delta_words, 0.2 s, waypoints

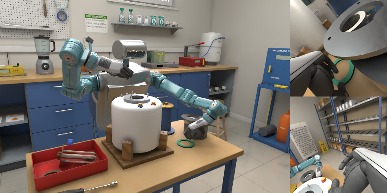R -80 137 822, 39 57 72, 88 0 -48, 16, tips 17 25 106, 17 69 108, 6 44 74. L 285 519 1035, 0 100 0, 100 0 2, 16, tips 17 -25 106, 17 -69 107, 6 -43 74. Base. Camera 1243, 1 26 97, 100 -3 0

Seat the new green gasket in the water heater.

R right 0 open 1t500500500i500500500m500500500 L left 1 down 16 away 2 tipaway 0 close 1t500500500i500500500m500500500 B500500500
